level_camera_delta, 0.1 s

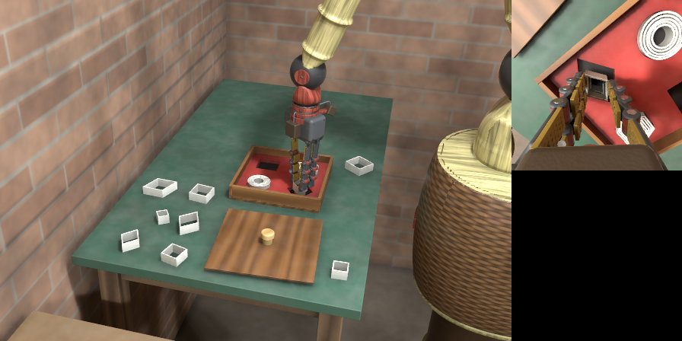R 129 746 1272, 0 100 0, -65 0 76, 29. Base. Camera 1601, 1 50 87, 100 -2 0

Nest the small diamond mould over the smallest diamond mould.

R500505500500500500492 B500500500
